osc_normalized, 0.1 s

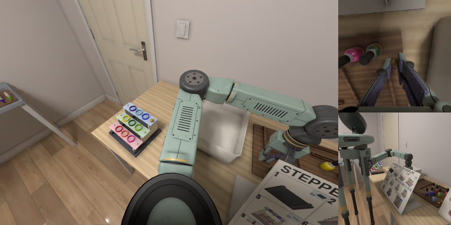R 448 -404 863, 1 -1 -100, 56 83 0, 14. Base. Camera 236 3 1347, 69 3 -73, 5 -100 0

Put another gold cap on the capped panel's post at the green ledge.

[0.016, 0.098, 0.101, 0.004, -0.001, 0.053, 1.00, 0.000, 0.000, 0.000]
